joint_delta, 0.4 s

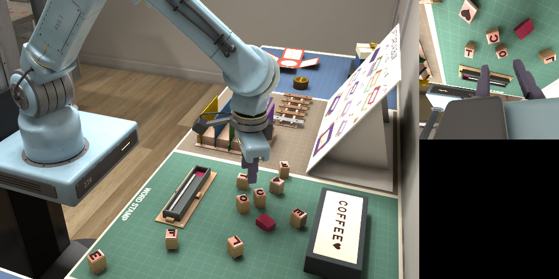R joints 17 35 17 96 -28 59 -42, 587 -52 96, 0 0 -100, 50 -87 0, 39. Torso joints 462. Camera 761 -715 563, -31 80 -52, 93 36 0

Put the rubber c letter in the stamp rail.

R472557490469489469522500
